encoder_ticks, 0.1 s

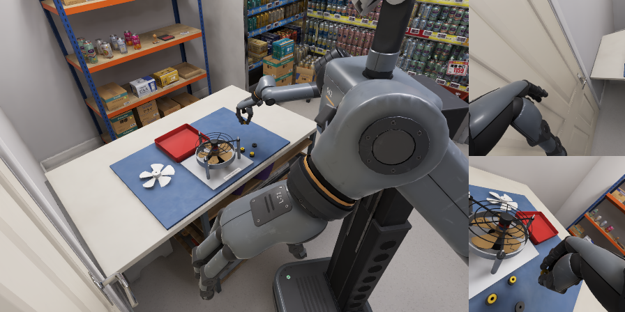R joints -48 39 22 126 31 -51 31, 304 -543 180, 1 2 -100, 86 -51 0, 9, tips 17 34 124, 25 59 126, 6 60 124, -13 42 56. L joints -5 88 50 121 94 -97 28, 429 416 615, 0 0 -100, -100 0 0, 96, tips 17 13 122, 29 -106 123, 6 -107 125, -18 -107 121. Torso joints 863. Base. Camera 459 602 946, -6 -76 -65, -99 12 -5
1501,2487,2302,3477,2397,1465,2406,9,17,34,124,25,59,126,6,60,124,-13,42,56,1990,3050,2619,3422,3116,939,2372,96,17,13,122,29,-106,123,6,-107,125,-18,-107,121,863,0,0,2048

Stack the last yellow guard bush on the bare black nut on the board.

1505,2372,2262,3444,2250,1471,2487,0,18,42,122,24,53,124,6,57,123,-13,42,57,1991,3052,2616,3421,3116,942,2373,96,17,13,122,29,-106,123,6,-107,125,-18,-107,121,863,0,0,2048
